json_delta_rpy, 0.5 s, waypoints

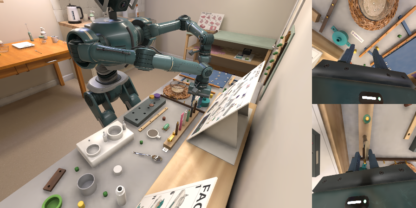R 529 82 84, -2 0 -100, -96 -26 2, 24. L 442 323 163, 1 -1 -100, -50 86 -1, 54. Base. Camera 741 -650 605, -44 68 -59, 82 57 4

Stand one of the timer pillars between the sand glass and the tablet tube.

{"right": {"position": {"x": 0.0, "y": 0.1, "z": 0.4}, "rotation": {"roll": 0.1, "pitch": -0.4, "yaw": 0.5}, "grip": 0.00}, "left": {"position": {"x": 0.5, "y": 0.2, "z": 0.5}, "rotation": {"roll": -0.4, "pitch": 0.0, "yaw": 0.1}}, "base": {"forward": 0.0, "left": 0.6, "turn_left": 0.0}}
